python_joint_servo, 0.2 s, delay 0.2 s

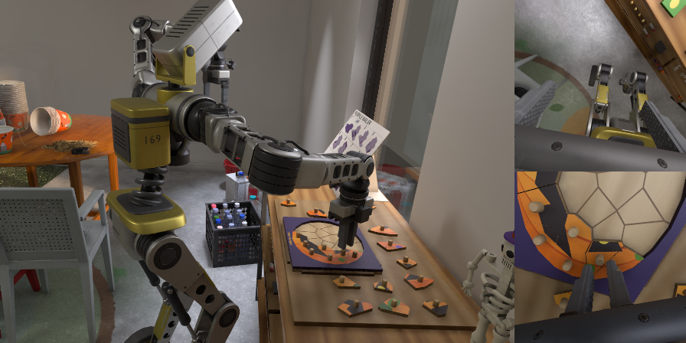R joints 93 106 -103 115 -95 80 -79, 271 -489 68, 0 0 -100, 100 -3 0, 18. L joints -15 136 48 125 -41 82 -122, 287 184 310, 0 0 -100, 0 -100 0, 110. Torso joints 379. Base. Camera -435 -988 549, 59 73 -34, 79 -61 6
right.servo_j([1.615, 1.850, -1.801, 2.001, -1.666, 1.404, -1.383])
right.gripper.move(0.018)
left.servo_j([-0.269, 2.369, 0.830, 2.189, -0.716, 1.429, -2.138])
left.gripper.move(0.110)
torso.move(0.379)
base.move(0.000, 0.000, 0.000)

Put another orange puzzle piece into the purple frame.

right.servo_j([1.655, 1.814, -1.806, 1.702, -1.615, 1.419, -1.521])
